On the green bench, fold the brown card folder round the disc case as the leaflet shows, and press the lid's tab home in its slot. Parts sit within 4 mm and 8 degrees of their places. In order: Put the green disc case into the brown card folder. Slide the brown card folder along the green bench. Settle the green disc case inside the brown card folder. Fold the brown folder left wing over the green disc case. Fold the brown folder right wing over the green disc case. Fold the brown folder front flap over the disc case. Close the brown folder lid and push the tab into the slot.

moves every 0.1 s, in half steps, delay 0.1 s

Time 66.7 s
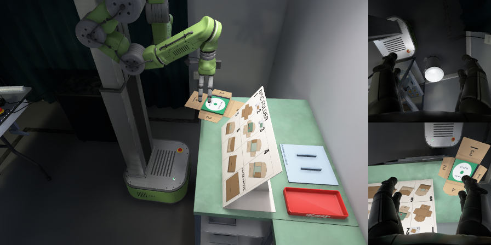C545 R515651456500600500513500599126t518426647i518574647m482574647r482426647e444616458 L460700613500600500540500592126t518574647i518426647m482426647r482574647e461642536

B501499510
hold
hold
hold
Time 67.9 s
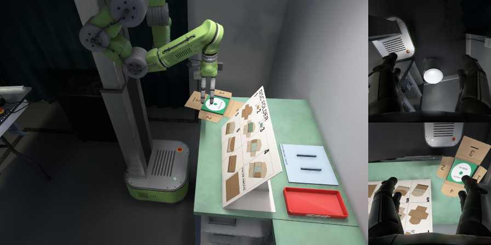C545 R516658457500600500511500599126t518426647i518574647m482574647r482426647e445622458 L459707613500600500538500592126t518574647i518426647m482426647r482574647e461648536

R500552500e500552500 L498554500e500546500
R500550500e500550500 L498548500e500546500
R500546500e500548500 L500546500e500546500
R500544500e500544500 L500544500e500546500
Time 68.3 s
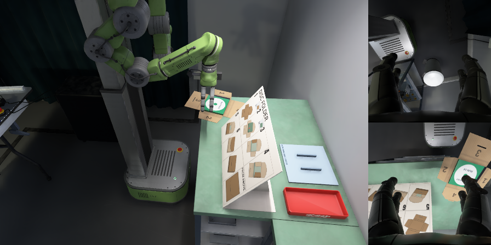C545 R517668457500600500512500599126t518426647i518574647m482574647r482426647e445633458 L459718613500600500538500592126t518574647i518426647m482426647r482573647e461658536

R498544500e500544500 L500544500e500546500
R498546500e500546500 L498544500e500546500
R500544500e500546500 L498544498e500546500
R500542500e500544500 L500544498e500546500
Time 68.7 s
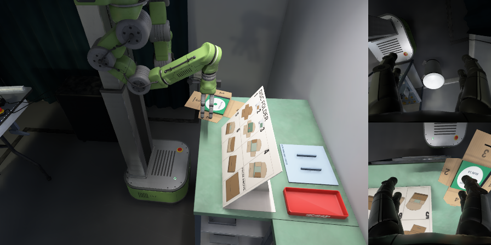C545 R517678457500600500511500599126t518426647i518574647m482574647r482426647e445642458 L459727613500600500538500592126t518574647i518426647m482426647r482573647e461667536

R500536500e500538500 L500536500e500546500
R498524498e500526500 L500524500e500536502
R498510498
hold
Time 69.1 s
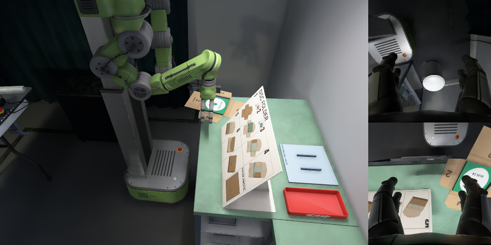C545 R517683457500600500511500599126t518426647i518574647m482574647r482426647e445648458 L459733613500600500538500592126t518574647i518426647m482426647r482573647e461675536

hold
L498502500
hold
R500500500500498500500t500503500i500497500m500497500r500503500 L502500500t500496500i500504500m500504500r500497500
R503502504500486500500t500509500i500491500m500491500r500509500 L516494502498500500500t500491500i500509500m500509500r500492500
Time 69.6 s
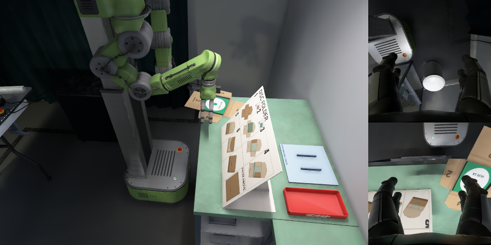C545 R517683457500600500511500599126t518427647i518573647m482573647r482427647e445648458 L459733613500600500538500592126t518573647i518427647m482427647r482573647e461674536

R503504508500474500500t500512500i500488500m500488500r500512500 L531488505t500488500i500511499m500511499r500489499
R506508511500458500500t500510500i500489500m500489500r500511500 L548482509496500503500t500490500i500510499m500510499r500490499
R506508515500446500500t500508500i500489500m500489500r500511500 L564476511494500503500t500492500i500510499m500510499r500490499
R506508515500442500500t500506500i500489500m500489500r500511500 L583470514492500501500t500494500i500511500m500511500r500489500
